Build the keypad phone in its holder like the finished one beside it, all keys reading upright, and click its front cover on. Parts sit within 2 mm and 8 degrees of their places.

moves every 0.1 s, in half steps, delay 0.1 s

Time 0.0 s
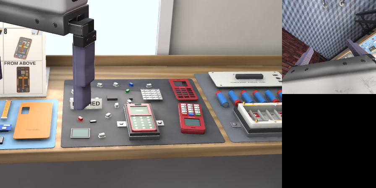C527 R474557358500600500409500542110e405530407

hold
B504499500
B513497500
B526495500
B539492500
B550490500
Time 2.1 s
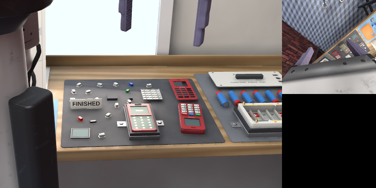C527 R511557409500600500409500542110e442530459

hold
R501504508500492500460
R499510518500482500460
R500520535500466500460
R500528550500450500460
R500540572500428500470
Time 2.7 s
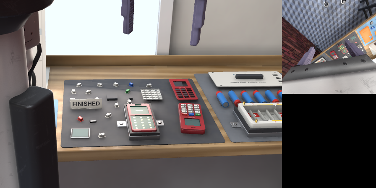C527 R511560414500600500403500525085e436531458

R498548588500412500500
R498556601500398500500
R499560609503390501500e454508489
R500562611503388501500e468514496
R501562613502386499500e480532509
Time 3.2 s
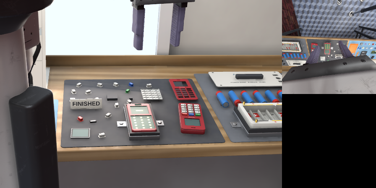C527 R511572436499600500412499452062e425531455

R501562613502386499500e486528508
R501564613502386499500e494522507
R500564611502386499500e502534514
R500562611502386499500e507532517
R500564611503386501500e514520513
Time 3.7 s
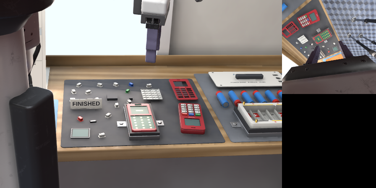C527 R511590468499600499506499400062e422540458

R501562613503386501500
R502562612502386499500
R502562612504386498500
R501560604504392498500
R503552594502404499500
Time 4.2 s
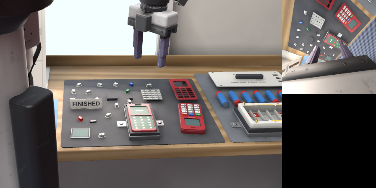C527 R511606497500600499589500454062e429544462

R503542579502420499500
R504534561503436501500
R504524540502458499500
R504514524502476499500
R501514513502488499500
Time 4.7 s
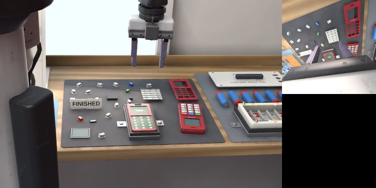C527 R511615513500600499599500511062e436549465

R502516504
R502512499
hold
hold
R508528494
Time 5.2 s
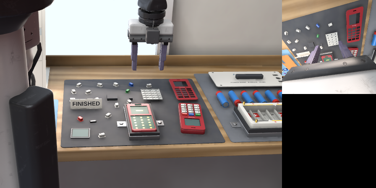C527 R511618514500600500599500514062e436550465

R516558491
R519580488499502498500
R518580490
R510560493
R506534498
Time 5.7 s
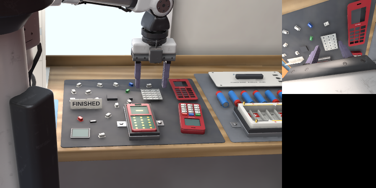C527 R515632512501600500599499514062e438556467

R500514500
hold
R500500500
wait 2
R500496500
R499496503
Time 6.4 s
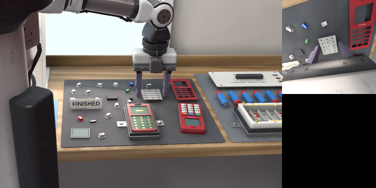C527 R515637512501600500599499514062e439559467

R499496503
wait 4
R500500500500500500486
hold
hold
hold
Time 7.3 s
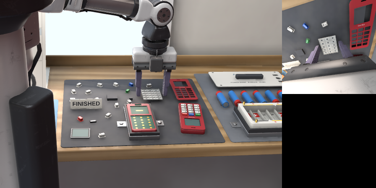C527 R515636512501600500599499514062e439559467

hold
hold
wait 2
R501480497
R499462492
R496456465
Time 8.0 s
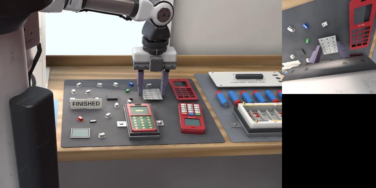C527 R515633512501600500599499514051e438556466

R490464430
R485476398
R481490380
R482502371
R482508373
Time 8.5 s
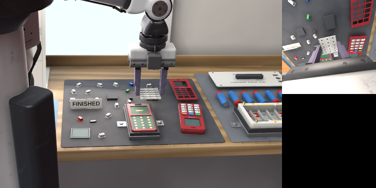C527 R512627489501600501599499514051e426547462

R486512395
R489514424
R493516459
R496518486
R499514498
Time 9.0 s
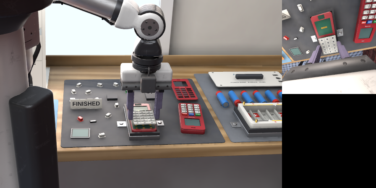C527 R509630469501600500599499514051e423545460

hold
hold
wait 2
R501500502
R499500503
R499502503
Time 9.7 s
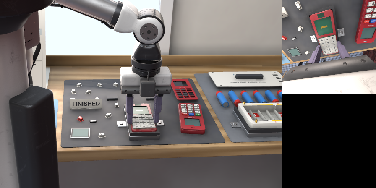C527 R509632469501600500599499514051e423546460

hold
R500502500
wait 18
R500500500500500500520
hold
hold
hold
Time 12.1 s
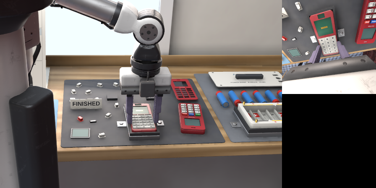C527 R509632469501600500599499514051e423546460

hold
hold
hold
hold
R500482500500500500460
R492466501500498500460
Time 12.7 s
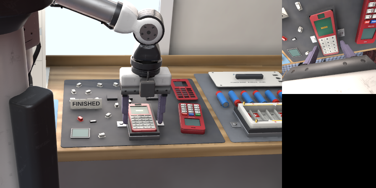C527 R509632469501600500599499514071e423546460

R462460508500494500460e458484479
R428468514500490500462
R399492517498486501500
R389520519498484501500
R401548518500484500500
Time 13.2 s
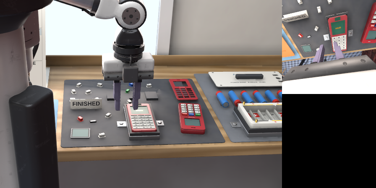C527 R492626472500600500598500522031e406542451

R423564513500488500500
R457554506
R486534502
R500514500
hold
